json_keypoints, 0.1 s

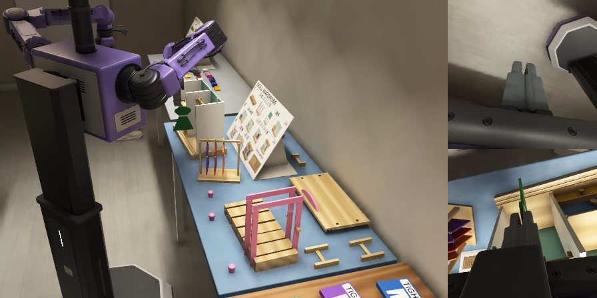R 475 4 239, -1 0 -100, 65 76 -1, 4. L 444 371 348, 0 0 -100, -50 -87 0, 4. Base. Camera -804 -1130 962, 72 50 -49, 58 -82 1
{"right": {"points": [475.3, 4.6, 358.9, 466.7, -5.0, 239.0, 482.5, 13.4, 238.8]}, "left": {"points": [443.6, 371.1, 467.7, 437.6, 360.3, 347.7, 449.8, 381.5, 347.7]}, "base": [0.0, 0.0, 0.000]}

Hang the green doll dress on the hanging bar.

{"right": {"points": [516.9, -19.1, 348.7, 511.1, -26.8, 228.7, 522.7, -10.5, 228.8]}, "left": {"points": [443.4, 370.5, 467.9, 436.8, 358.6, 347.9, 450.3, 382.2, 347.9]}}
